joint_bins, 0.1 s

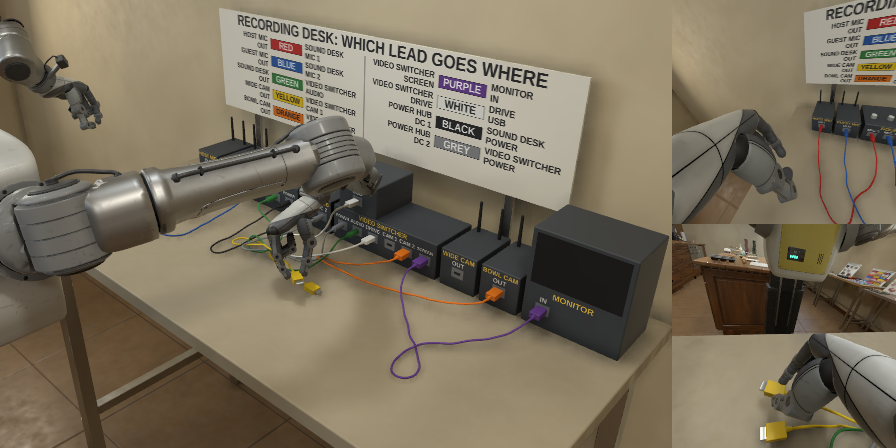R joints 90 38 -112 65 -41 96 69, 550 -171 920, -21 -37 -91, -86 51 -1, 7, tips 16 34 134, 17 65 135, 7 49 67, -11 46 61. L joints 112 118 -108 124 -105 54 -97, 495 438 1092, 27 -32 -91, -77 -64 0, 7, tips 17 -34 122, 18 -68 123, 7 -47 80, -11 -43 71. Torso joints 700. Base. Camera -236 -1012 1609, 65 61 -45, 68 -73 0

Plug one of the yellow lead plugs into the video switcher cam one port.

132 123 127 123 118 137 109 0 128 130 126 128 125 127 128 128 128 128 128 128 128 128 128 128 128 128 128 17 128 128 128 128 128 128 128 128 128 128 128 128 128 128 128 128
